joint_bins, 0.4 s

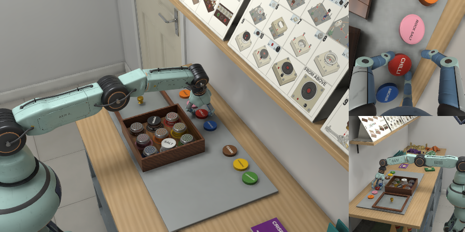R joints -5 78 22 18 62 3, 766 142 896, 23 31 -92, 97 -11 20, 64, tips 0 -38 146, 37 22 147, -31 22 149. Torso joints 318. Base. Camera 123 -1206 2052, 28 73 -62, 92 -39 -5

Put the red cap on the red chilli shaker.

128 123 135 128 127 127 87 128 127 128 128 128 128 128 128 128 128 128 128 128
